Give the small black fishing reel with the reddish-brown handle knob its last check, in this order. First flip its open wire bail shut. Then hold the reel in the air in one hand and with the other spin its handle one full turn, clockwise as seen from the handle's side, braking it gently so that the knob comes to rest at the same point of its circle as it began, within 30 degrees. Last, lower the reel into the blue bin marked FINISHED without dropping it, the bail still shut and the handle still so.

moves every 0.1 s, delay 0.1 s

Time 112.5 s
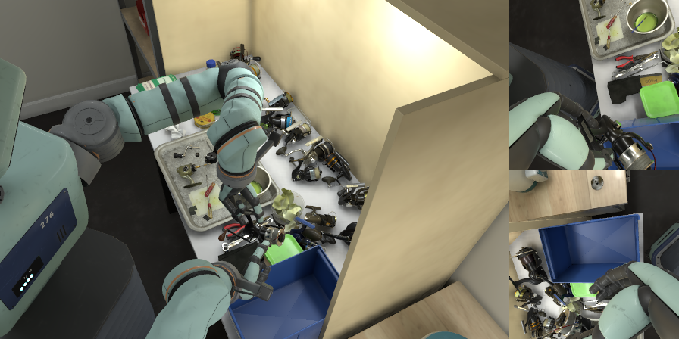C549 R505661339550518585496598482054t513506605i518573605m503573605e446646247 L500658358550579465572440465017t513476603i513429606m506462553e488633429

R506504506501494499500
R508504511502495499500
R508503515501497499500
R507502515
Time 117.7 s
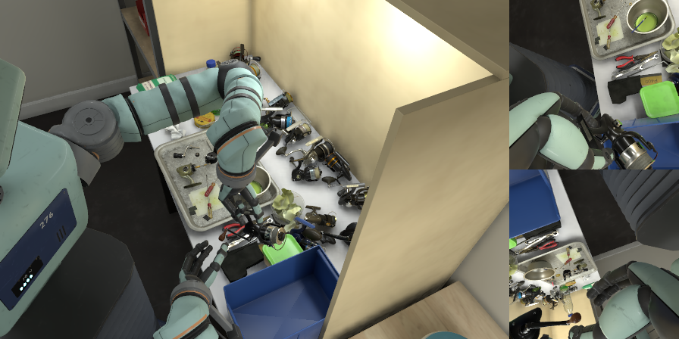C549 R483667349546501589432564535034t513516605i517563606m504563605e438675250 L500658358550579465572440465017t513475604i513429606m506462553e488633429

R503499508t500504500i500494500m500495500
R501498504t500504500i500493500m500495500
Rt500504500i500493500m500495500
Rt499505500i500493500m500495500
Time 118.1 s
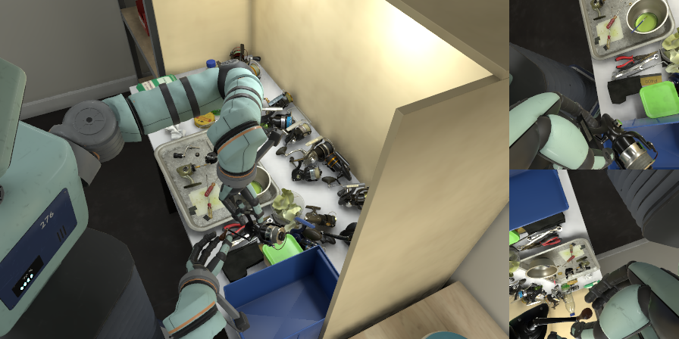C549 R485668353546501589432564535023t513520605i517555606m504557605e439675252 L500658358550579465572440465017t513475604i513429606m506462553e488633429

Rt499505500i500493500m500495500
Rt500505500i500493500m500495500
Rt500505500i500493500m500495500
Rt500505500i500493499m500495500
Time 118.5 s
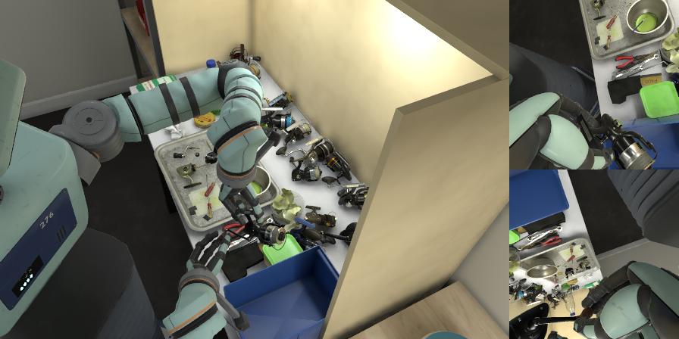C549 R485668353546501589432564535011t513526605i517547606m504551605e439675252 L500658358550579465572440465017t513475604i513429606m506462553e488633429

Rt500505500m500495500
Rt500506500m500495500
Rt500501500m500495500
Rt500505498i500497499m500499499
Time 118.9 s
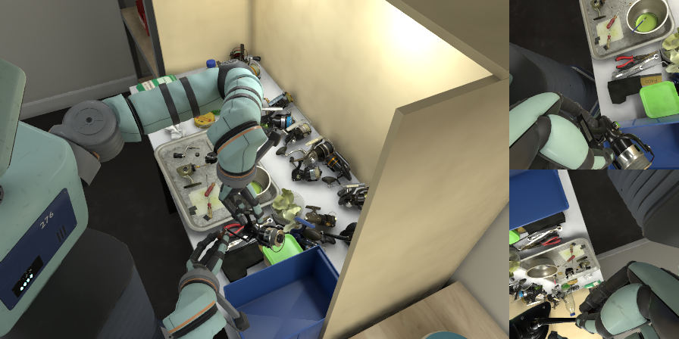C549 R485668353546501589432564535001t513530605i517542605m504546606e439675252 L500658358550579465572440465017t513475604i513429606m506462553e488633429

Rt500509497i500494498m500498498
Rt501514495i499492497m500497497
R499497499t501512495i499494497m500496497
R499494498t500512496i499494497m500494497e501501502
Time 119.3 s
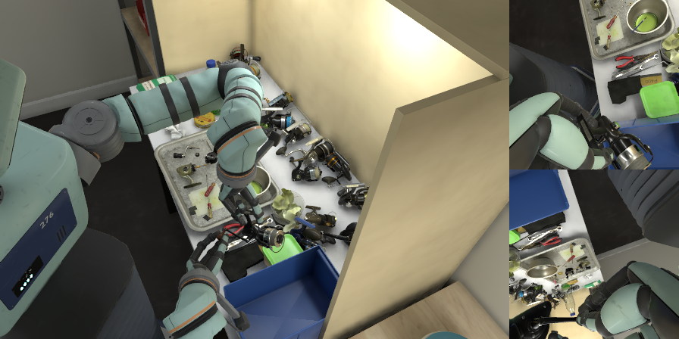C549 R485667353546501589432564535000t513532604i517539604m504546605e439675252 L500658358550579465572440465017t513475604i513429606m506462553e488633429

R501489497t501512496m500494498
R504485496t501511496m500495498
R508484495t501507498i501496499m501496499
R511484493t501505498i501497499
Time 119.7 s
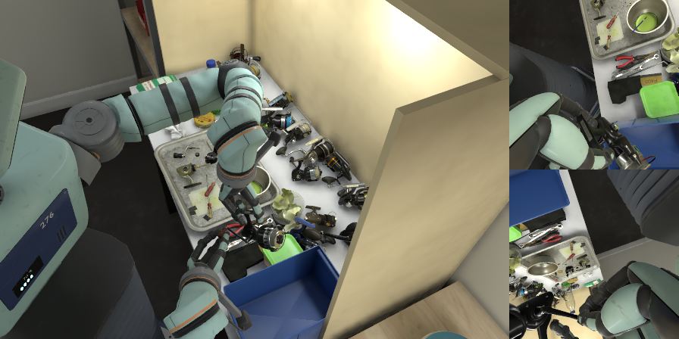C549 R486663352546501589432564535000t513533604i516540604m503547606e441672252 L500658358550579465572440465017t513475604i513429606m506462553e488633429

R514486491
R516489489m500496498
R517494489t500507498
R518499489t501509498i499497499m500496498
